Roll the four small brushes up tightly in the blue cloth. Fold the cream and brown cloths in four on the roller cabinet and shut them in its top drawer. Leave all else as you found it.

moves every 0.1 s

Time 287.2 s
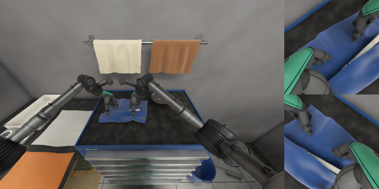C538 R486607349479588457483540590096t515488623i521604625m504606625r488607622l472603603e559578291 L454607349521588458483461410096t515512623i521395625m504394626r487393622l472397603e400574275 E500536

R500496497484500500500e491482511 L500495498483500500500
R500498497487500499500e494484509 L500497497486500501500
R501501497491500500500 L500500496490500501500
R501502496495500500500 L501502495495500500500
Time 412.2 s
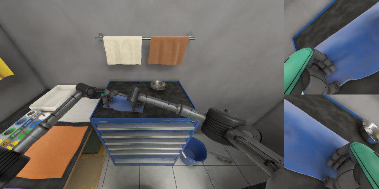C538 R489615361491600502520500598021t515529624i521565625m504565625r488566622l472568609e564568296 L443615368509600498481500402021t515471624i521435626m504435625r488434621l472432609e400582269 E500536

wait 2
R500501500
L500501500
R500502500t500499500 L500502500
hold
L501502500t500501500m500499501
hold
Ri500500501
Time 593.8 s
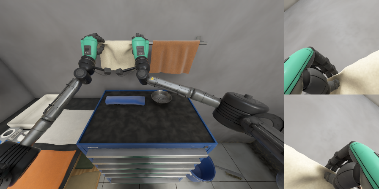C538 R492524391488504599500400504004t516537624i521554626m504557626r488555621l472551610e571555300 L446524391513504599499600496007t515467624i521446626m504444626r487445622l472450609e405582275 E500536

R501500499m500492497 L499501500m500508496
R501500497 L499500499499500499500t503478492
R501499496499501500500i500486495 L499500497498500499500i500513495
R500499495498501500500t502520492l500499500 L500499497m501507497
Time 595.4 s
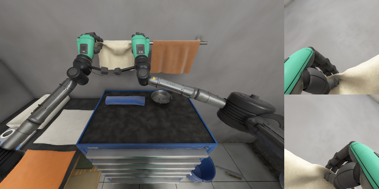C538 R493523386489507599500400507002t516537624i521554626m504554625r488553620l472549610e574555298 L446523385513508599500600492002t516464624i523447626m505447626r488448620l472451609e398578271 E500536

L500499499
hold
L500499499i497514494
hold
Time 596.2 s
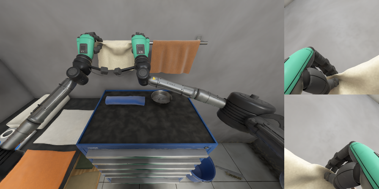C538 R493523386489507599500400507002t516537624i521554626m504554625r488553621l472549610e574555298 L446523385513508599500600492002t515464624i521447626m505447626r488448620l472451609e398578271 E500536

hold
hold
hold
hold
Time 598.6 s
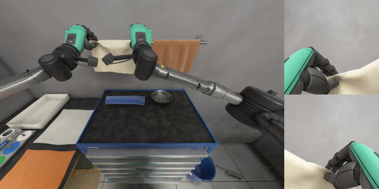C538 R493520368488539591500408539002t516536624i521553626m504554625r488553620l472549610e579550298 L446519371512531594500595469002t515464624i521447626m505447626r488448620l472451609e379545262 E500536

hold
R500500500
hold
hold
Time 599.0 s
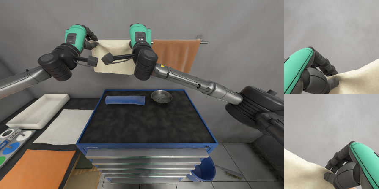C538 R493520368488539591500408539002t516536624i521553626m504554625r488553620l472549610e579550298 L446519371512531594500595469002t515464624i521447626m505447626r488448620l472451609e378545261 E500536

hold
R500499500
hold
hold
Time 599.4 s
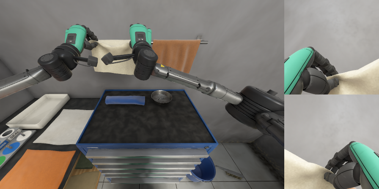C538 R493520368488539591500408539002t516536624i521553626m504554625r488553620l472549610e579550298 L446519371512531594500595469002t515464624i521447626m505447626r488448620l472451609e379545261 E500536

hold
hold
hold
hold
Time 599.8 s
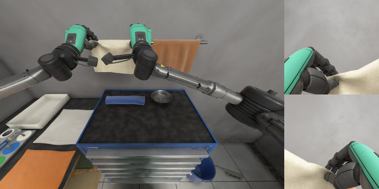C538 R493520368488539591500408539002t516536624i521553626m504554625r488553620l472549610e579550298 L446519371512531594500595469002t515464624i521447626m505447626r488448620l472451609e379545261 E500536

hold
hold
hold
hold
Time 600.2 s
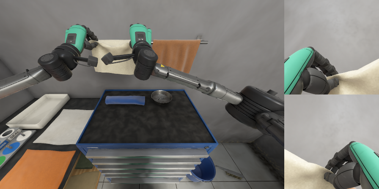C538 R493520368488539591500408539002t516536624i521553626m504554625r488553620l472549610e579550298 L446519371512531594500595469002t515464624i521447626m505447626r488448620l472451609e379545261 E500536

hold
hold
hold
hold
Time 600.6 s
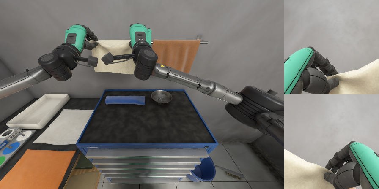C538 R493520368488539591500408539002t516536624i521553626m504554625r488553620l472549610e579550298 L446519371512531594500595469002t515464624i521447626m505447626r488448620l472451609e379545261 E500536

hold
hold
hold
hold
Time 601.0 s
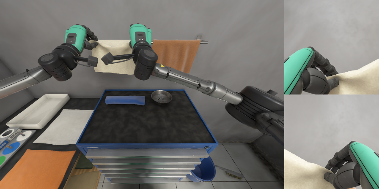C538 R493520368488539591500408539002t516536624i521553626m504554625r488553620l472549610e579550298 L446519371512531594500595469002t515464624i521447626m505447626r488448620l472451609e379545261 E500536

hold
hold
hold
hold
hold
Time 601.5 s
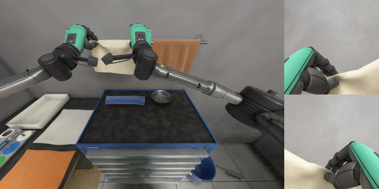C538 R493520368488539591500408539002t516536624i521553626m504554625r488553620l472549610e579550298 L446519371512531594500595469002t515464624i521447626m505447626r488448620l472451609e379545261 E500536

hold
hold
R500500499498500500500 L499500499499507500500
R500501499496500500500 L498501499498515501500
R500501499495500500500 L495501499498518501500
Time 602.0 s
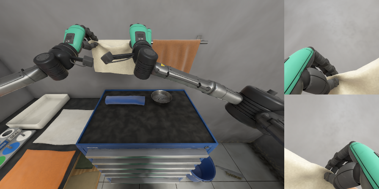C538 R493520367488541590500409542002t516536624i521553626m504554625r488553620l472549610e578549298 L446519371521532592497595468002t515464624i521447626m505447626r488448620l472451609e377545259 E500536

R500501499495500500500 L496501499498519500500
R500501499495500500500t502523491 L497501499498519500500m500507497e496497490
R500501499495500500500 L498502500498519501500
R501501500495500500500 L499501499498519501500
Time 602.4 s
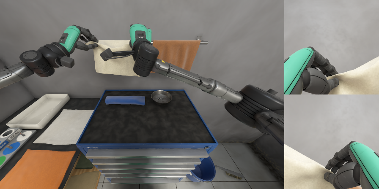C538 R493521367488547587500412548002t516536625i521553626m504553625r488553620l472549610e578549298 L446520370544535583487594468002t515464624i520447626m504447626r488448620l472451609e376545255 E500536

R501502500495501500500 L498504499497518501500
R500501500495501500500 L496503498495517502500t502477491
R499501499495500500500 L496502496493516504500
R500501499495500500500 L498501493492516506500
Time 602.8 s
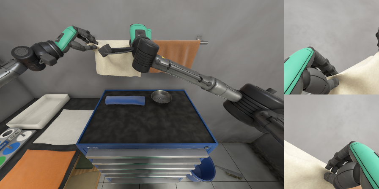C538 R493522367488553584500416554002t516536625i521553626m504553625r488553620l472549610e577548299 L445522369561542568476591466002t515464624i520447626m504448625r488448620l472451609e378552257 E500536

R501501499495500500500 L500501492492515506500
L500500495495510504500
L500500498
R500500500
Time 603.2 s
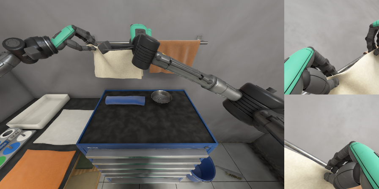C538 R493522367488557581500418557002t516536625i521553626m504553625r488553620l472549610e577548299 L445523367567550555466587463002t515464624i520447626m504448625r488448620l472451609e379551260 E500536

hold
hold
hold
hold
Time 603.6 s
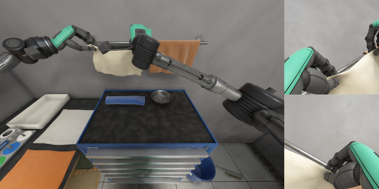C538 R493522367488557581500418557002t516536625i521553626m504553625r488553620l472549610e577548299 L445523367567550555466587463002t515464624i520447626m504448625r488448620l472451609e379551260 E500536

hold
hold
hold
hold
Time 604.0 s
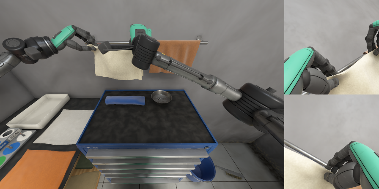C538 R493522367488557581500418557002t516536625i521553626m504553625r488553620l472549610e577548299 L445523367567550555466587463002t515464624i520447626m504448625r488448620l472451609e379551260 E500536

hold
hold
hold
hold
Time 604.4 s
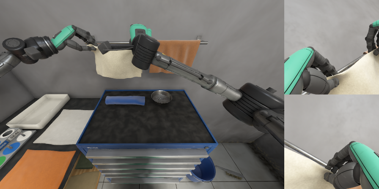C538 R493522367488557581500418557002t516536625i521553626m504553625r488553620l472549610e577548299 L445523367567550555466587463002t515464624i520447626m504448625r488448620l472451609e379551260 E500536

hold
R500504495494500500500 L501503495495498504500
R501509490488500500500 L502507490490495508500
R501511486485500500500 L501508487487493510500
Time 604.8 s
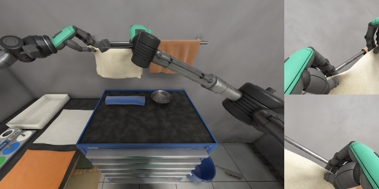C538 R493525365488563577500423563002t516536625i521553626m504553625r488553620l472549610e576548299 L445525365562557554463582457002t515464624i520448626m504448625r488448620l472451609e377547257 E500536

R501511485485500500500e498496501 L502509486487493510500
R500512486484500500500 L502509487487494510500
R501512488484500499500 L502509488487494510500
R500515488485500499500 L501511488486493509500
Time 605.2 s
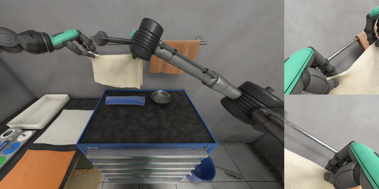C538 R493530359488578562500438578002t516535625i521553626m504553625r488553620l472549610e574547300 L445529360549573547457567439002t515465624i520448626m504448625r488448620l472451609e375540254 E500536

R501516487485500500500 L501512487486492509500
R500518485485500500500 L501514486487491508500
R501519485485500500500 L502516485487490507500
R500520485485500499500 L502518485487490506500
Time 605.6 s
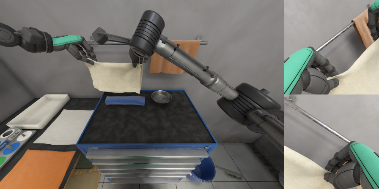C538 R493538352487589545500455589002t516535625i521553626m504553625r488553620l472549610e573549300 L445536354535586537460550423002t515465625i520448626m504448625r488448620l472451609e375538253 E500536

R501520485485501499500 L501519485487490505500
R501520486485501500500 L501519485487490505500
R500521486486500500500 L501520485487489506500
R500521487488500500500e499507499 L502520485487489506500
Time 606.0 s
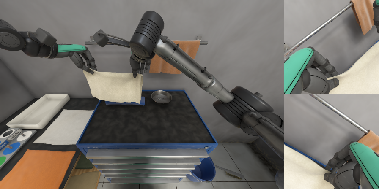C538 R493547346488596526501474597002t516535625i521553626m504553625r488553620l472549610e571552300 L445544347524594526469532411002t515465625i520448626m504448625r488448620l472451609e375537253 E500536

R501520487490500500500e500506499 L502521486488490505500
R501520488492500500500 L502521486489491504500
R500520489493500500500 L501522486491491503500
R500520489493500500500 L500523487492491501500
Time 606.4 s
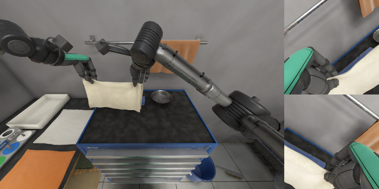C538 R493555340488598514501486599002t515535625i521553626m504553624r488553620l472549610e571555299 L445553341516598514481517403002t514465625i520448626m504448625r488448620l472451609e375537254 E500536

R500520489493500500500e505504497 L500524487493492501500
R500521489493500500500e508499498 L501524487493492501500
R500520489494500500500e508499498 L501523487492492501500
R500520489494500500500e507501498 L500525487492492501500
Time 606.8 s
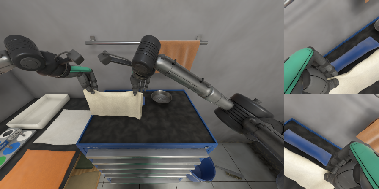C538 R493564336487599505501495600002t515535625i521553626m504553624r488553620l472549610e574557298 L446563336514599506492507401002t514465625i520448626m504448625r488448620l472451609e375539254 E500536

R500518490494499500500e507498498 L500522488493492501500
R501512494e506497499 L500514492495495501500
R500505497498500500500e503498500
L500500500
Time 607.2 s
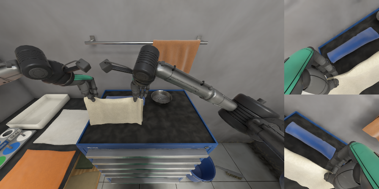C538 R493569333487599500500500600002t515535625i521553626m504553624r488553620l472549610e576556297 L445569332513599500499500400002t514465625i520448626m504448625r488448620l472451609e375539254 E500536

R500499500
hold
hold
hold
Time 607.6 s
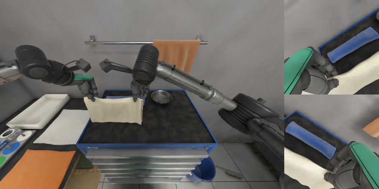C538 R493569333487599500500500600002t515535625i521553626m504553624r488553620l472549610e576556298 L445569332513599500499500400002t514465625i520448626m504448625r488448620l472451609e375539254 E500536

L501500500
hold
hold
hold
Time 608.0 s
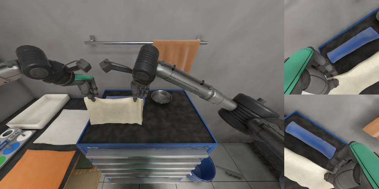C538 R493569333487599500500500600002t515535625i521553626m504553624r488553620l472549610e576556297 L446569332512599500499500400002t514465625i520448626m504448625r488448620l472451609e375539254 E500536

hold
hold
hold
hold
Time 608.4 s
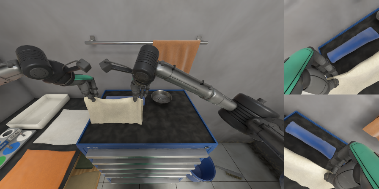C538 R493569333487599500500500600002t515535625i521553626m504553624r488553620l472549610e576556298 L446569332512599500499500400002t514465625i520448626m504448625r488448620l472451609e375539254 E500536

hold
hold
hold
hold
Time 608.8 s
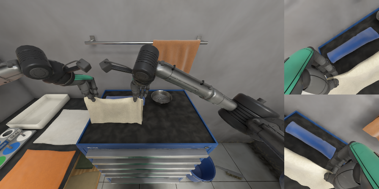C538 R493569333487599500500500600002t515535625i521553626m504553624r488553620l472549610e576556298 L446569332512599500499500400002t514465625i520448626m504448625r488448620l472451609e375539254 E500536

hold
hold
hold
hold
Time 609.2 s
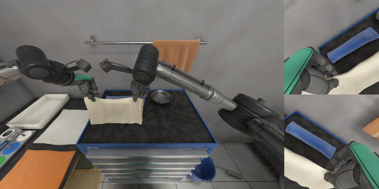C538 R493569333487599500500500600002t515535625i521553626m504553624r488553620l472549610e576556298 L446569332512599500499500400002t514465625i520448626m504448625r488448620l472451609e375539254 E500536

hold
R500504495 L500504495
R500509491 L500509490
R500512488 L499512488
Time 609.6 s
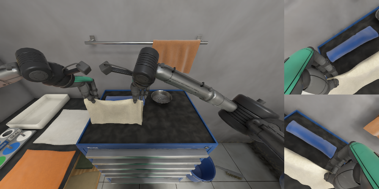C538 R493571331487599500500500600002t515535625i521553626m504553624r488553620l472549610e576557297 L446571330512599500499500400002t514465625i520448626m504448625r488448620l472451609e374539252 E500536

R501512489 L499511488
R501512491 L499512491
R500513495 L500512494
R500513499 L500513498
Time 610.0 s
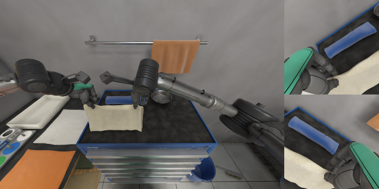C538 R493576328488599500501500600002t515535625i521553626m504553624r488553620l472549610e578560296 L445576327512599500499500400002t514465625i520448626m504448625r488448620l472451609e373540249 E500536

R500513502 L500513502
R500513505 L500513505
R500513507 L500513507
R501512510499500500500 L500513509499499500500
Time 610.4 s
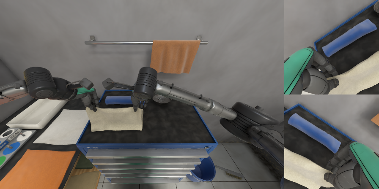C538 R493581329488599500500500600002t515535625i521553626m504553624r488553620l472549610e579562295 L445581328512599500499500400002t514465625i520448626m504448625r488448620l472451609e374541249 E500536

R500512511498500500500 L500512511
R500512511 L501511512498500500500
R500512511499500500500 L500512512
R500511511499500500500 L500512511498500500500
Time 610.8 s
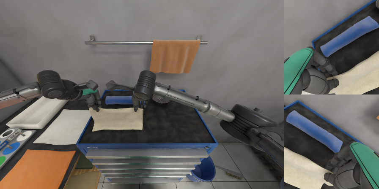C538 R493586334488599498500502600002t515535625i521553626m504553624r488553620l472549610e579564294 L445586333513599497499497400002t514465625i520448626m504448625r488448620l472451609e375543253 E500536

R500512512498500500500 L500512511
R500512511 L500511511499500501500
R500512511498500500500 L500512512499500501500
R500511511 L500512512498500500500
